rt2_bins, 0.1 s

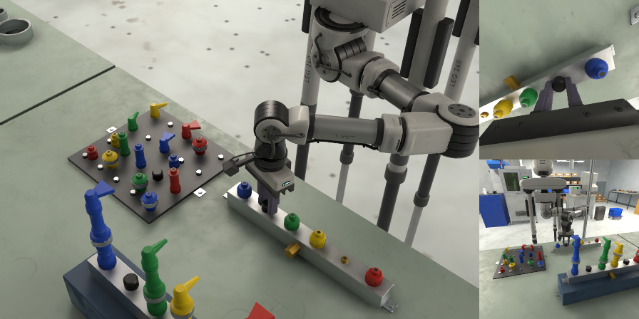R 595 99 50, 1 1 -100, -23 -97 -1, 25. Base. Camera 1262 645 966, -54 -51 -67, -69 73 0

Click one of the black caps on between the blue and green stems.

0 128 128 128 128 128 128 252 128 128 128
